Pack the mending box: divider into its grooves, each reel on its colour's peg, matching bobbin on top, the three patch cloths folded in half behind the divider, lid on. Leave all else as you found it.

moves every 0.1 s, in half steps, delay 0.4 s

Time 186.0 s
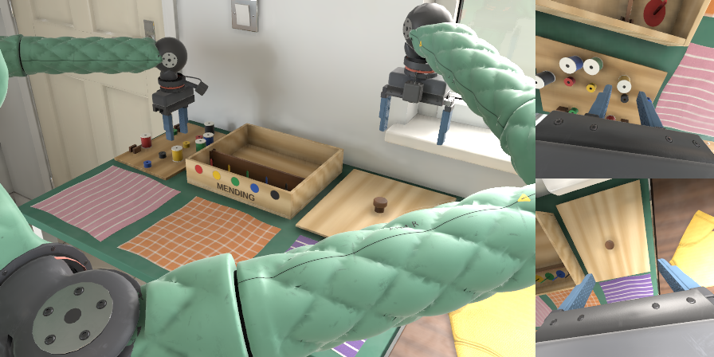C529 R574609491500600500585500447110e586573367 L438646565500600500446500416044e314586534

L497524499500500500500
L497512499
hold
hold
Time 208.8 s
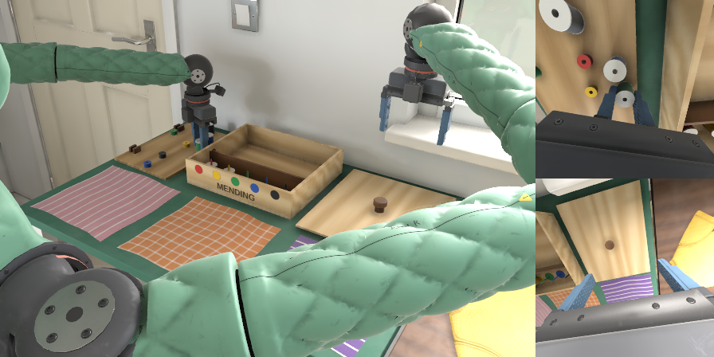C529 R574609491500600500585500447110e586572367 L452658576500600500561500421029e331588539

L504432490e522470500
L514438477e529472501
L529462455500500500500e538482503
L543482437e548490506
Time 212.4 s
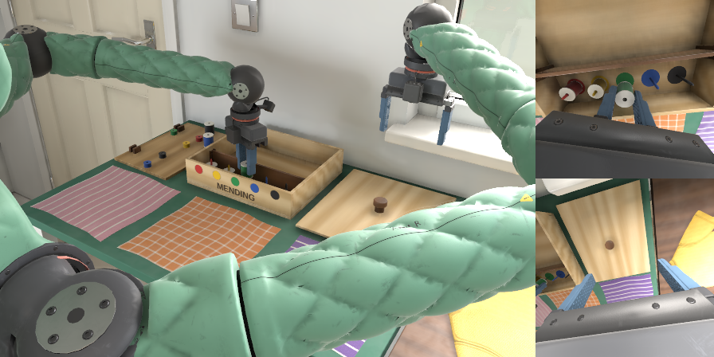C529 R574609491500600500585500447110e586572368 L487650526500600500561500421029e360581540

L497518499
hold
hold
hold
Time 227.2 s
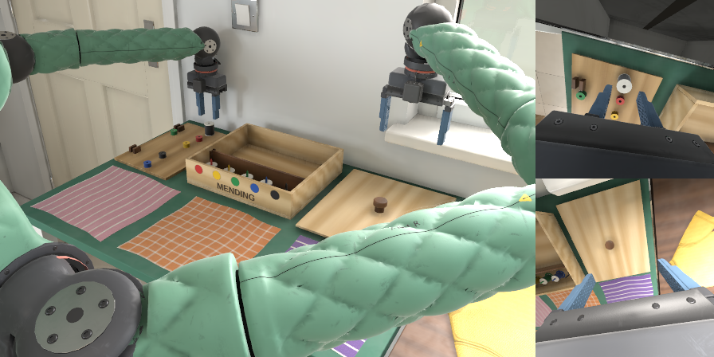C529 R574609491500600500585500447110e586573367 L455649607500600500585500447044e346584540

L497510499
hold
hold
hold
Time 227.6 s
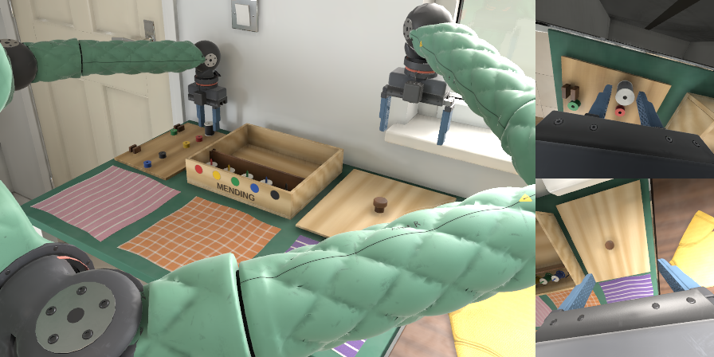C529 R574609491500600500585500447110e586573367 L455658607500600500585500447044e346589540

L497500499500500500495
hold
L497500499500500500495
L497500499499500498495
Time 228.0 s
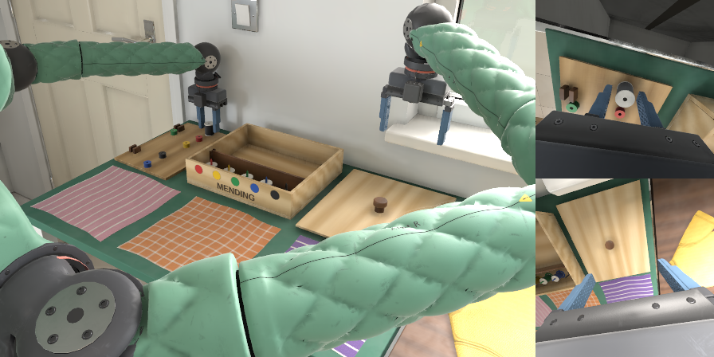C529 R574609491500600500585500447110e586573367 L455659607500600500585500447044e346590540

hold
L497500499500500500495
L499500498500500500495
hold
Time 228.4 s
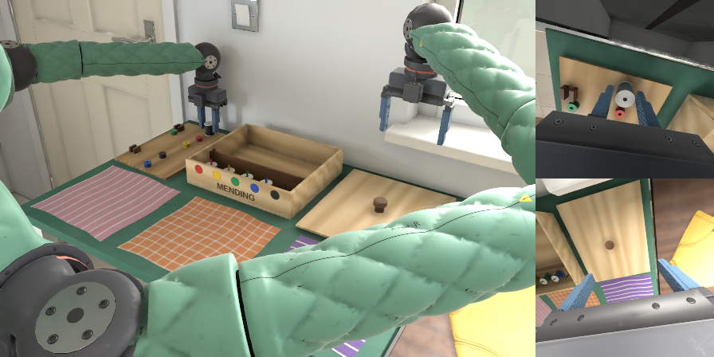C529 R574609491500600500585500447110e586573367 L455659607500600500585500447039e346590540

L497500499500500500495
hold
hold
hold
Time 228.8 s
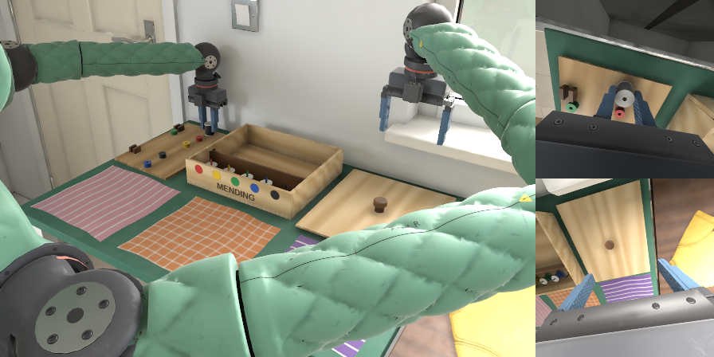C529 R574609491500600500585500447110e586573367 L455659607500600500585500447030e346590540

L498500501500500500495
hold
L497500499500500500504
hold
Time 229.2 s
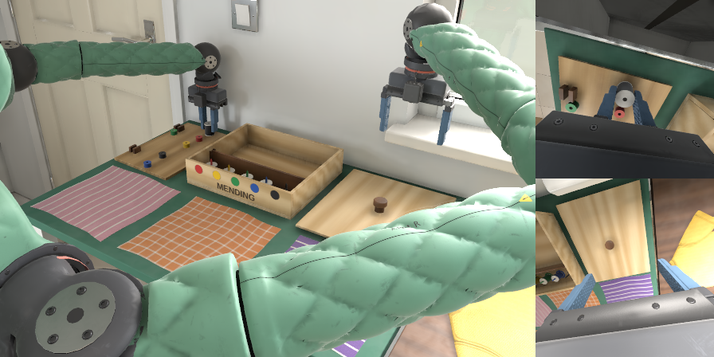C529 R574609491500600500585500447110e586573367 L455659607500600500585500447029e346590540

hold
L497492499
L497480499
L497464497e516480498
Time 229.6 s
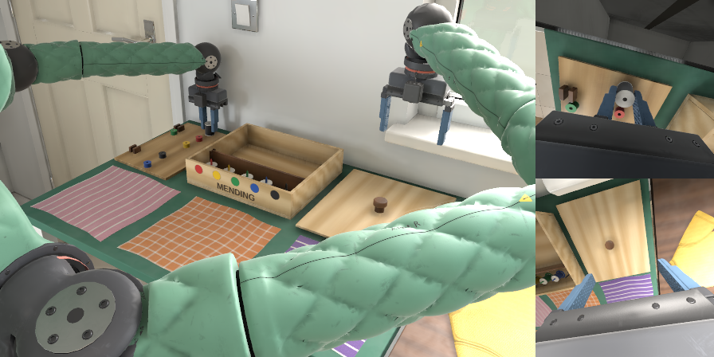C529 R574609491500600500585500447110e586573367 L455659607500600500585500447029e346590540

L492450492
L488440486
L484438478
L486436471500502500500
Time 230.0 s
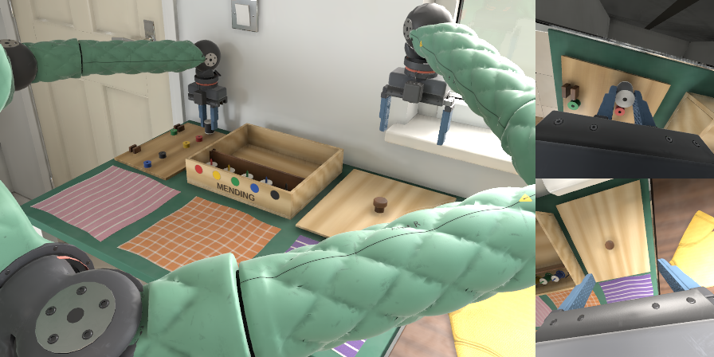C529 R574609491500600500585500447110e586573367 L455656607500600500585500447029e346589540

L492442464500504500500
L511456450500510500500e510480498
L531476435498518501500e523482499
L545492427498522501500e533492501
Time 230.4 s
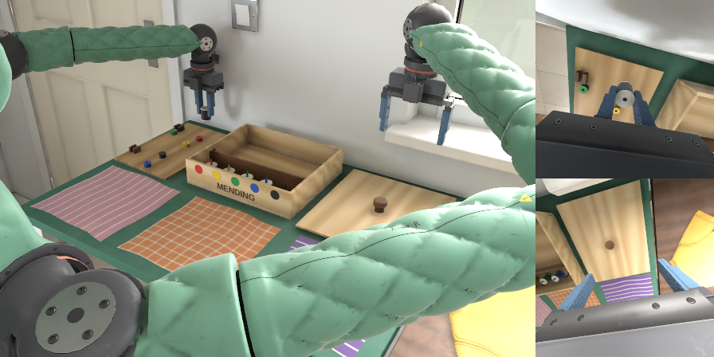C529 R574609491500600500585500447110e586573367 L453643603500600500585500447029e342583540

L550498423499524498500e538496503
L550500423499524498500e540498503
L547498422500524500500e545498503
L549498421500524500500e549500503
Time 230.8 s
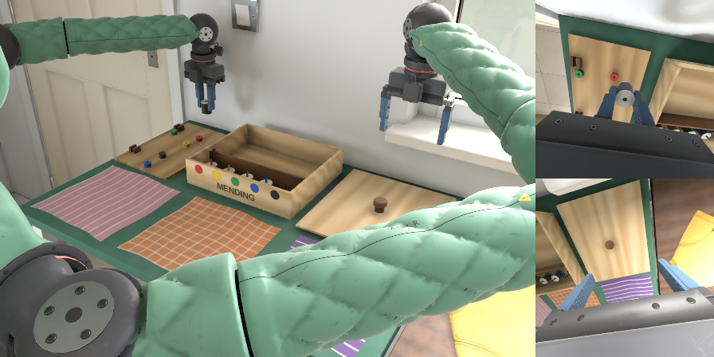C529 R574609491500600500585500447110e586572367 L456636592500600500579500439029e340579539

L551500420500524500500e551498503
L550502423497524499500e555500503
L550500423497524499500e557500502
L552498422500524500500e561500500
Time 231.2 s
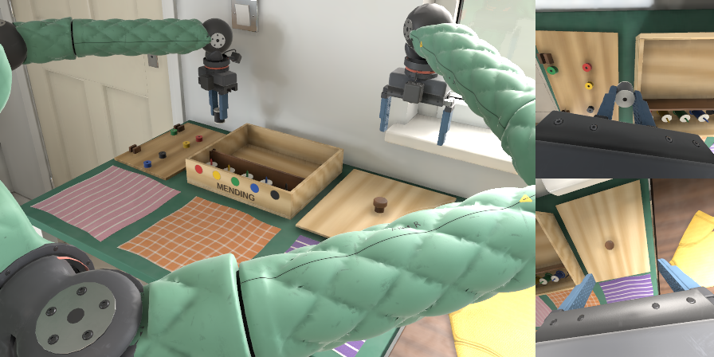C529 R574609491500600500585500447110e586573367 L467635576500600501567501426029e343577539

L549498425500524500500e563500500
L550498423499524498500e565498499
L548500423499524498500
L551500420500524500500
